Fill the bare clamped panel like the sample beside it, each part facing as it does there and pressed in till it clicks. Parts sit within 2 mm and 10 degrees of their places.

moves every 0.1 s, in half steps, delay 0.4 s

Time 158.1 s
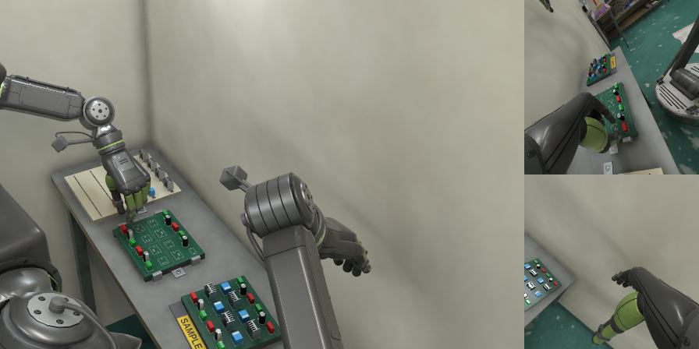C536 R530656405500600500573500568096t515488623i521606624m504606625r487607622l472604602e526642321 L439717511499600497434502575006t515468624i516438625m506456574r490460566l479461559e361643508

L477498538506594510500e579496492
L477500538508592511500e559494491
L479504534509584509500e541490495
L481510526510570507500e522494498
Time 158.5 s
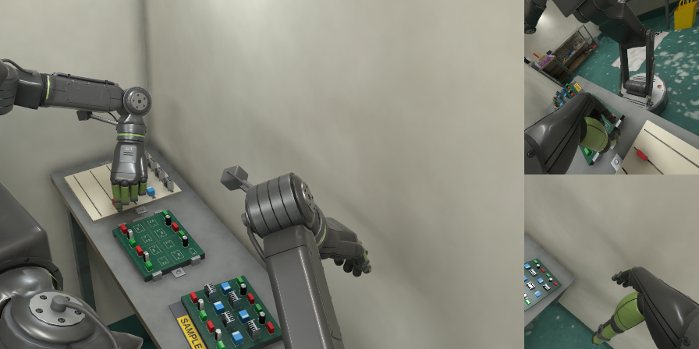C536 R530657405500600500573500568096t515488623i521606624m504606625r487607622l472604602e526642321 L434717519491600498497502600006t515468624i516438625m506456574r490460566l479461559e383644509

L487518520507548504500
L492520511504528502500
L495514504
L497506501
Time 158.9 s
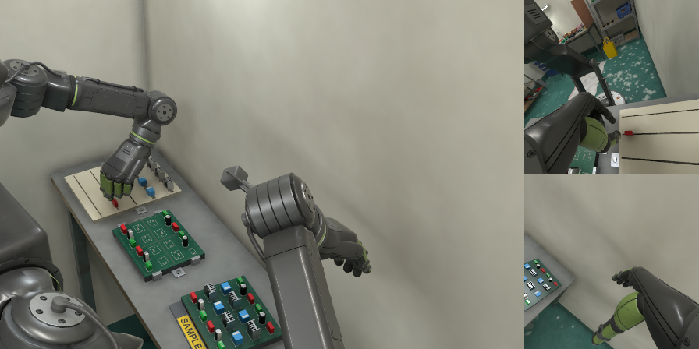C536 R530656405500600500573500568096t515488623i521606624m504606625r487607622l472604602e526642321 L430717527487599509559500581006t515468624i516438625m506456574r490460566l479461559e395643508

L498500499502500501500
hold
hold
hold
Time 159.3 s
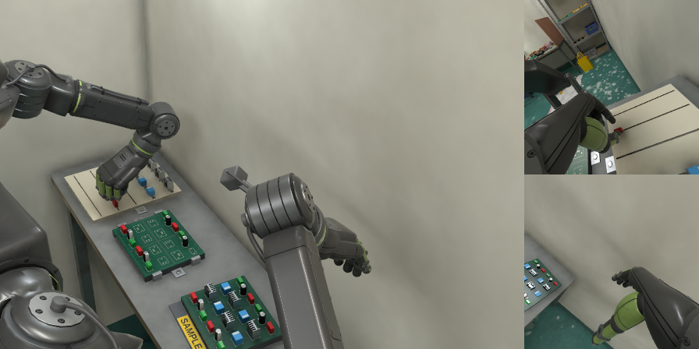C536 R530656405500600500573500568096t515488623i521606624m504606625r487607622l472604602e526641321 L428721530488598516577499564006t515468624i516438625m506456574r490460566l479461559e396643507

L498508499500502500500
L499516497500504500500
L499518497
L498514499
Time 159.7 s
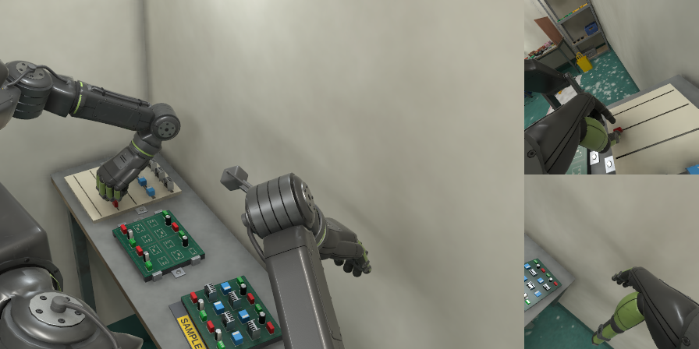C536 R530656405500600500573500568096t515488623i521606624m504606625r487607622l472604602e526641321 L428721530487598516577499564006t515468624i516438625m506456574r490460566l479461559e397644507

L498508499
Lt500497500i500504500
L498500499500498500500
L498500499500496500500i500504500
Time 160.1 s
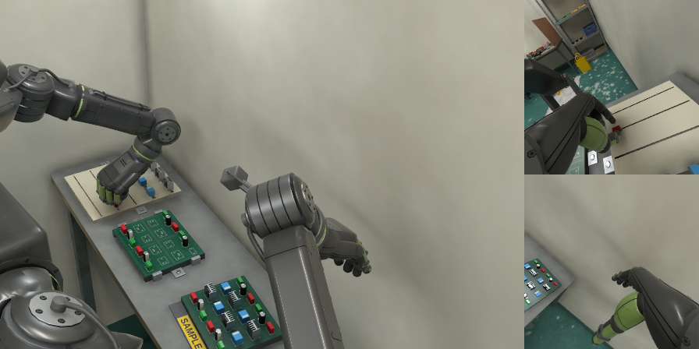C536 R530656405500600500573500568096t515488623i521606624m504606625r487607622l472604602e526641321 L428724530487598516578500562006t515468624i516438625m506456574r490460566l479461559e398645507

Lt500497500i500504500
Li500504500
Lt500497500i501505500
L496500498t500499500i500503499
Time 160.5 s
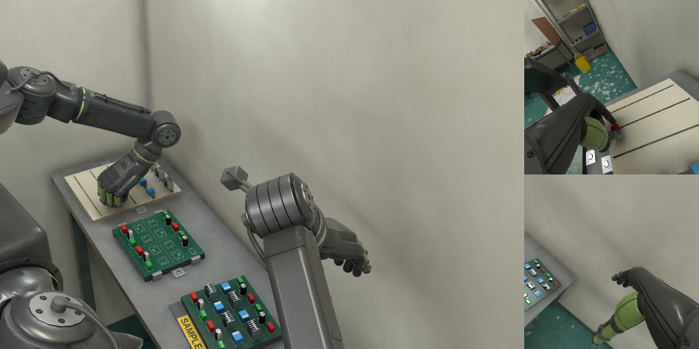C536 R530656405500600500573500568096t515488623i521606624m504606625r487607622l472604602e526641321 L428726530487598516578500563003t515466624i516441625m506456574r490460566l479461559e398646507

Lt501494498i501506497m500500498r500500498l500500499
L498500499t501490497i502509496m500500497r500500497l500500497
Lt501489496m500500497r500500497
Li502510497m500500497r500500497l501499497
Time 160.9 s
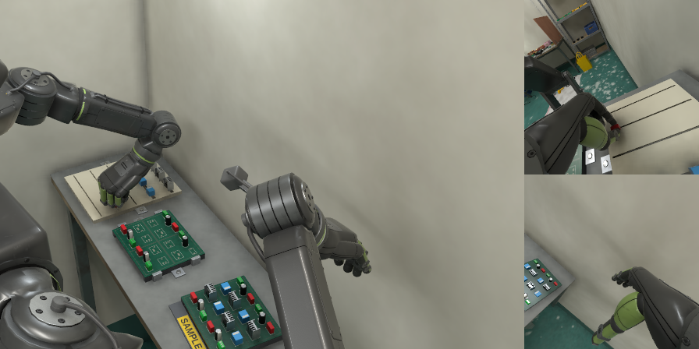C536 R530656405500600500573500568096t515488623i521606624m504606625r487607622l472604602e526641321 L428726530487598516577500564000t515465624i516444626m506456574r490460566l479461559e398646506

Lm500500497r500500497
L498492499t501491497m500500497r500500497l501499498
L498484499501498498500m500500497r500500497l500500498
L500466496501494498500
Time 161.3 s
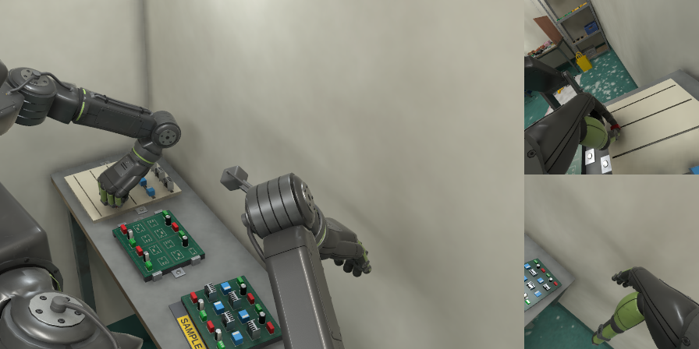C536 R530656405500600500573500568096t515488623i521606624m504606625r487607622l472604602e526641321 L428726530487598516577500564000t515464624i517445625m506456571r490460563l479461557e398646506

L504454488500488500500i501510496m500500497r500499497l500500498
L514456474500468500500
L523466458500446500500m500500497l500499498e504492502
L533480443499426502500e504500500
